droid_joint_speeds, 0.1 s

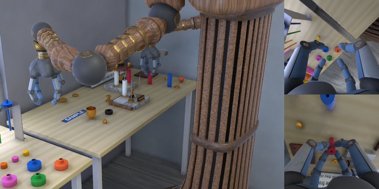R joints 64 73 -103 89 73 -77 -32, 674 -444 85, 0 0 -100, 48 88 0, 28, tips 0 -23 179, 26 0 179, 0 24 179, -25 0 179. L joints 100 78 -91 123 79 -96 112, 446 560 268, 0 0 -100, 0 -100 0, 69, tips 0 45 179, 44 0 179, 0 -44 179, -44 0 179. Torso joints 384. Base. Camera -778 1442 874, 58 -72 -37, -77 -63 2

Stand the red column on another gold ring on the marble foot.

[0.00, 0.00, 0.00, 0.00, 0.00, 0.00, 0.00, 0.94, 0.000, 0.020, -0.008, -0.013, 0.000, -0.015, 0.000, -0.022, -0.015, 0.017, 0.000, -0.015, 0.00, 0.00, 0.00, 0.00, 0.00, 0.00, 0.00, 0.64, 0.000, 0.000, 0.000, 0.000, 0.000, 0.000, 0.000, 0.000, 0.000, 0.000, 0.000, 0.000, 0.000, 0.000, 0.000, 0.00]
